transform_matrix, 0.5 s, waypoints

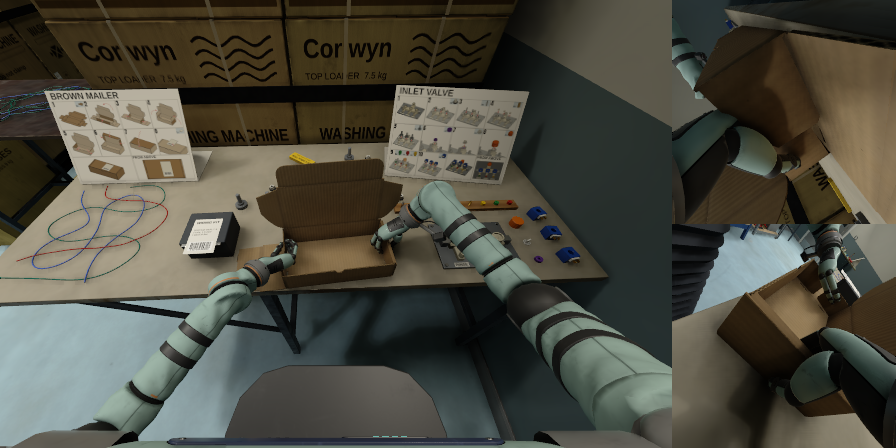R 474 -139 896, 1 -1 -100, -12 99 -1, 4, tips 14 33 102, 21 49 104, 4 50 104. L 465 141 925, 94 10 -33, -10 99 0, 1, tips 12 -32 105, 17 -45 106, 2 -46 104. Base. Head 0 49. Camera 84 1 1481, 63 0 -77, 0 -100 0
right matrix: -0.992 -0.125 0.005 0.474 -0.125 0.992 -0.007 -0.139 -0.004 -0.007 -1.000 0.896; gripper: 0.004; thumb: 0.014 0.033 0.102; index: 0.021 0.049 0.104; middle: 0.004 0.050 0.104
left matrix: -0.332 -0.104 0.938 0.465 -0.035 0.995 0.097 0.141 -0.943 0.000 -0.334 0.925; gripper: 0.001; thumb: 0.012 -0.032 0.105; index: 0.017 -0.045 0.106; middle: 0.002 -0.046 0.104
base: 0.000 0.000 0.000
head: 0.000 0.852

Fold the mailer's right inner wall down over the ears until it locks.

right matrix: -0.992 -0.127 0.003 0.473 -0.127 0.992 -0.009 -0.140 -0.002 -0.009 -1.000 0.891; gripper: 0.000; thumb: 0.015 0.052 0.093; index: 0.017 0.033 0.097; middle: 0.004 0.043 0.101
left matrix: -0.304 -0.102 0.947 0.464 -0.030 0.995 0.097 0.141 -0.952 0.001 -0.306 0.922; gripper: 0.023; thumb: 0.013 -0.019 0.104; index: 0.018 -0.056 0.105; middle: 0.003 -0.056 0.104
